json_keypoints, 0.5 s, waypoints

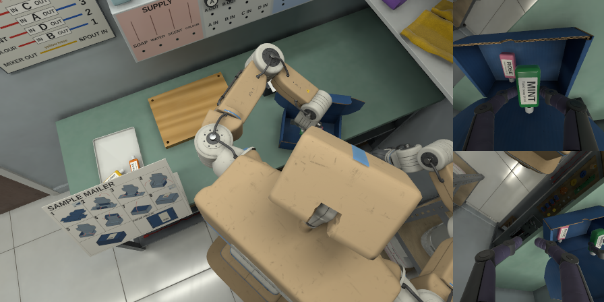R 448 -56 155, 20 29 -94, -36 91 20, 20, tips 0 -19 146, 0 18 146. L 434 204 115, 40 10 -91, -49 87 -11, 32, tips 0 25 146, 0 -24 146. Base. Camera -145 42 1173, 25 28 -93, 67 -74 -4
{"right": {"points": [423.8, -90.4, 267.4, 455.5, -74.3, 151.0, 441.0, -37.4, 159.2], "thumb": [0.0, -19.1, 146.2], "index": [0.0, 18.0, 146.3]}, "left": {"points": [386.7, 191.6, 224.2, 421.7, 226.6, 111.8, 447.2, 181.4, 117.8], "thumb": [0.0, 24.6, 145.7], "index": [0.0, -24.1, 146.2]}, "base": [0.0, 0.0, 0.000]}

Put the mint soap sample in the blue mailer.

{"right": {"points": [423.9, -89.9, 267.4, 455.5, -73.8, 151.0, 441.1, -37.0, 159.1], "thumb": [0.0, -18.9, 146.2], "index": [0.0, 17.6, 146.3]}, "left": {"points": [414.7, 205.5, 169.5, 435.6, 227.2, 51.9, 454.7, 195.4, 55.3], "thumb": [0.0, 10.0, 141.2], "index": [0.0, -2.1, 138.8]}}
